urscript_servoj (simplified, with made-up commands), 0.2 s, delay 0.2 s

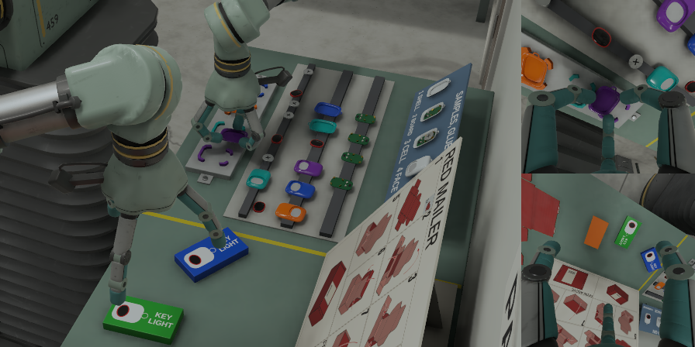R joints 114 63 -99 96 -123 126 78, 464 -411 220, 0 0 -100, 0 100 0, 142, tips 0 -82 147, 71 41 147, -71 41 147. L joints 77 20 -87 117 -141 116 34, 387 34 25, 0 0 -100, 91 -41 0, 38, tips 0 26 132, 24 -14 133, -23 -13 133. Torso joints 293. Camera 821 -1009 946, -26 70 -66, 93 36 2
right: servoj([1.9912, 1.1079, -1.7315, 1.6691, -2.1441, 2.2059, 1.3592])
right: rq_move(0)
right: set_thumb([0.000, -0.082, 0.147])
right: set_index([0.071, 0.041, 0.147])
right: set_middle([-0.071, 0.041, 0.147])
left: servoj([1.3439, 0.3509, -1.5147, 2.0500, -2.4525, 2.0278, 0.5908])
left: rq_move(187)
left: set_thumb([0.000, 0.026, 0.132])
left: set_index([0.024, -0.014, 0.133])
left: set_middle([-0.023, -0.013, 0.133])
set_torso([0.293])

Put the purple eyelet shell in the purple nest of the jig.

right: servoj([1.9915, 1.1063, -1.7308, 1.6701, -2.1439, 2.2066, 1.3613])
left: servoj([1.3056, 0.2553, -1.5416, 2.0382, -2.4973, 2.0243, 0.6709])
left: rq_move(214)
left: set_thumb([0.000, 0.024, 0.131])
left: set_index([0.020, -0.013, 0.131])
left: set_middle([-0.019, -0.012, 0.131])
